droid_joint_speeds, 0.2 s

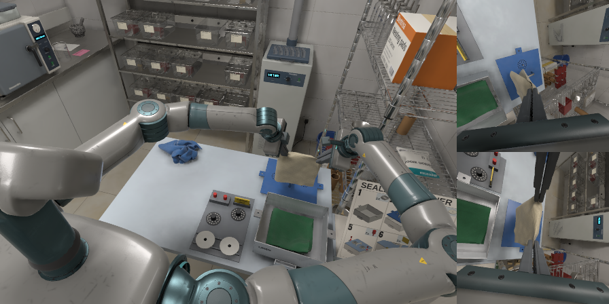R joints 93 67 -89 92 -87 59 -68, 714 -445 242, 49 27 -83, 87 -3 50, 4. L joints 97 -16 -96 59 75 -61 -15, 718 -309 242, 47 -31 -83, 86 -3 50, 2. Torso joints 768. Base. Camera -52 -285 912, 71 19 -68, 27 -96 2

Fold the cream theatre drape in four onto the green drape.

[0.00, 0.00, 0.00, 0.00, 0.00, 0.00, 0.00, 0.97, 0.00, 0.00, 0.00, 0.00, 0.00, 0.00, 0.00, 0.98, 0.000, 0.000, 0.000, 0.00]
